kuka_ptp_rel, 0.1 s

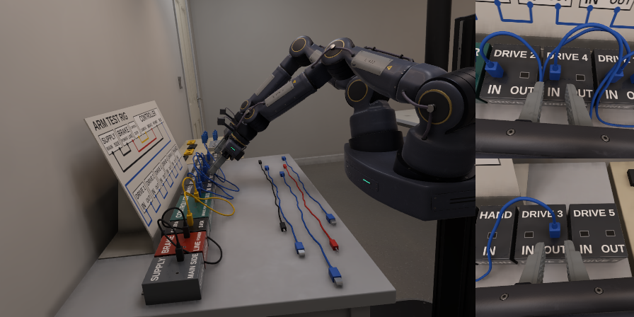R joints 53 44 23 87 16 6 -70, 591 -496 86, 71 -1 -70, 4 -100 5, 24. L joints -69 90 -50 65 1 22 58, 593 -202 85, 72 0 -69, -3 -100 -3, 27. Torso joints 535. Base. Camera 505 812 371, 0 -97 -25, -99 2 -10

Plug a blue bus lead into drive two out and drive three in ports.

R: PTP_REL {A1 -3.70, A2 -2.39, A3 -5.08, A4 0.29, A5 -2.75, A6 3.52, A7 0.18}
L: PTP_REL {A1 -0.43, A2 -2.39, A3 1.66, A4 1.36, A5 -1.02, A6 1.49, A7 -3.15}
L: GRIP(23.9)
